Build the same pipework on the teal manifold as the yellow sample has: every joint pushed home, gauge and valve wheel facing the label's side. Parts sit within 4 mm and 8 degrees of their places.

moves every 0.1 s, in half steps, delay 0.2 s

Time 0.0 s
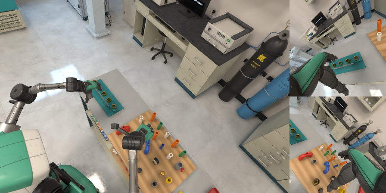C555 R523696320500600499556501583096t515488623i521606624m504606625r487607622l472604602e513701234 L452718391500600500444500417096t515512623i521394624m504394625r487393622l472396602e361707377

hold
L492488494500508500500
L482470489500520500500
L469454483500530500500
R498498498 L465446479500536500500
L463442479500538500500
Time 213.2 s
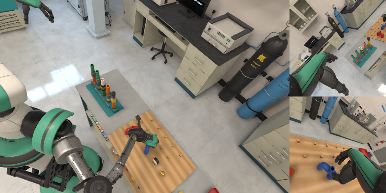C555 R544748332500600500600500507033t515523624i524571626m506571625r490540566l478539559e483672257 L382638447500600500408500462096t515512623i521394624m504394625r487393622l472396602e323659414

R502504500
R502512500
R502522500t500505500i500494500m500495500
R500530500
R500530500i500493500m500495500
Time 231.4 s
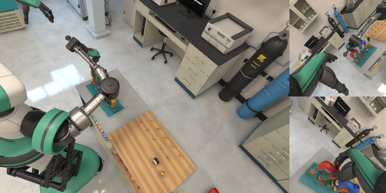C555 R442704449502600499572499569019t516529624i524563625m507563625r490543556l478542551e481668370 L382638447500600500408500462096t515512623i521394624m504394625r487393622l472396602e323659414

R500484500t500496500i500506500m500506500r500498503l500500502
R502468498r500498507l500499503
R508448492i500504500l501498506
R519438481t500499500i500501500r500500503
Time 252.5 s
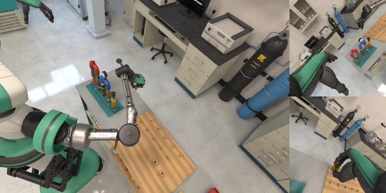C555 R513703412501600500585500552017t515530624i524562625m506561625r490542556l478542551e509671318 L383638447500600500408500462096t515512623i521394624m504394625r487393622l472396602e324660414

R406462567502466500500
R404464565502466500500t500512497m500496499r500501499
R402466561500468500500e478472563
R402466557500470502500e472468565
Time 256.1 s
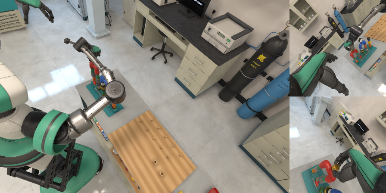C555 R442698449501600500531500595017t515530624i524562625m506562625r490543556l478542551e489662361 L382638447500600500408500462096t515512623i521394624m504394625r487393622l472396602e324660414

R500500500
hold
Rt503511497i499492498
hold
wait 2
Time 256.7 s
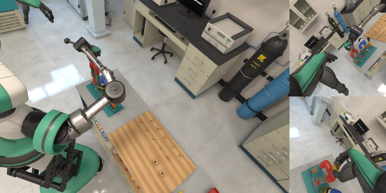C555 R442698449501600499531500595017t515530624i524562626m506561625r490543556l478542551e489661361 L382638447500600500408500462096t515512623i521394624m504394625r487393622l472396602e324660414

R500500500t501506498i499496499m500498499
R500498500t499500500i499500500m500501500
Rt500499500i500501500
Rt500499500i500502500m500502500
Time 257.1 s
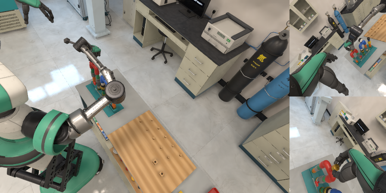C555 R442697449501600499531500595018t516529624i524562626m506562625r490543556l478542551e489661361 L382638447500600500408500462096t515512623i521394624m504394625r487393622l472396602e324660414

Rt500498500i500502500m500502500
R500496500t500498500i500503500m500503500
R500484500t500494500i500507500m500507500r500499504l501498502
R500468498t500496500l501497503
R508454490r500498507l500498505
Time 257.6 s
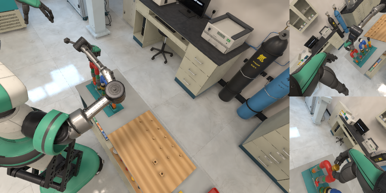C555 R442696449501600499531500595026t515526624i524567626m506566625r490542557l478541551e489661361 L382638447500600500408500462096t515512623i521394624m504394625r487393622l472396602e324660414

R517448477
R541460455t500494500i500506500m500506500r500500504
R562478432t500489500i500511500m500512500r500500502l501500502
R576494420t500484500i500515500m500516500r500500502e559514416
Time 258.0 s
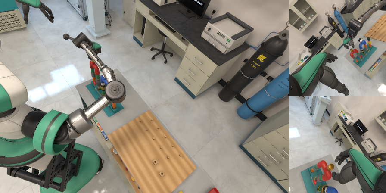C555 R446687445501600500531500595035t515522624i524572626m506572625r490541563l478539556e491659357 L382638447500600500408500462096t515512623i521394624m504394625r487393622l472396602e324660414

R577496416t500482500i500517500m500517500l501500502e555514408
R577498416498498500500t500482500i500517500m500517500r500500502l500500502e549516402
R577500418t500485500i500517499m500517500
R575504418498498500500t500487498i500512498m500514499
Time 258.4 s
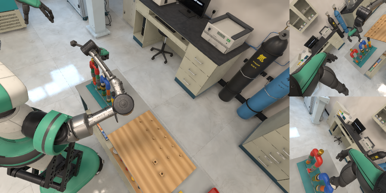C555 R461686429501600500531500595077t515501625i524593626m506593626r490541566l479539559e503662339 L383638447500600500408500462096t515512623i521394624m504394625r487393622l472396602e324660414

R577502418
R577504416m500503500
R577502418i500501500
R575504418498498500500t500499500
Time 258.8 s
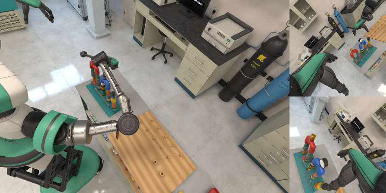C555 R477687412501600500530500595096t515489623i524605624m506606625r490541566l478539559e508669318 L382638447500600500408500462096t515512623i521394624m504394625r487393622l472396602e324660414

R575504418
R575504418
R577504418
R577504418500498500500
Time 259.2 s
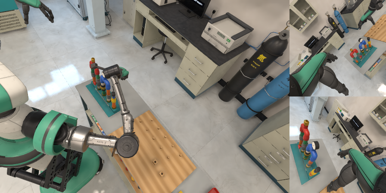C555 R492687395501600500529500596096t515488623i524606624m506606626r490541566l478539559e508676298 L382638447500600500408500462096t515512623i521394624m504394625r487393622l472396602e324660414

R576506420e472534425
R572504424e472532439
R566506430e475532453
R554504440498500500500
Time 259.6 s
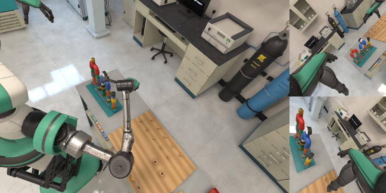C555 R507689379500600500528500596096t515488623i524606624m506606626r490541566l478539559e502683282 L382638447500600500408500462096t515512623i521394624m504394625r487393622l472396602e324660414

R543508453
R525516471
R512518490
R502514498
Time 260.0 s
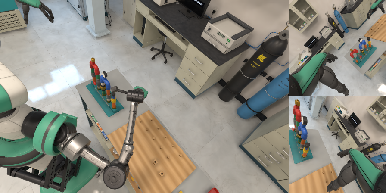C555 R516690369500600500528500596096t515488623i524606624m506606626r490541566l478539559e498687275 L382638447500600500408500462096t515512623i521394624m504394625r487393622l472396602e324660414

hold
hold
hold
hold
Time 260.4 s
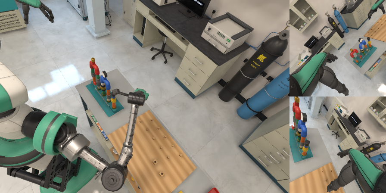C555 R517692369500600499528500596096t515488623i524606624m506606626r490541566l478539559e498687274 L382638447500600500408500462096t515512623i521394624m504394625r487393622l472396602e324660414

hold
hold
hold
hold
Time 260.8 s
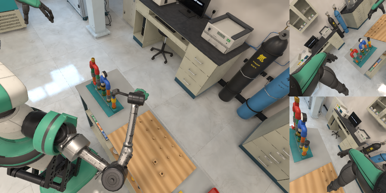C555 R517692369500600499528500596096t515488623i524606624m506606626r490541566l478539559e498687274 L382638447500600500408500462096t515512623i521394624m504394625r487393622l472396602e324660414

hold
hold
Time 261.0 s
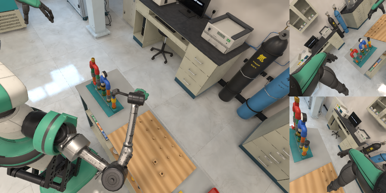C555 R517692369500600499528500596096t515488623i524606624m506606626r490541566l478539559e498687275 L382638447500600500408500462096t515512623i521394624m504394625r487393622l472396602e324660414

hold
hold
hold
hold
R500500500
done
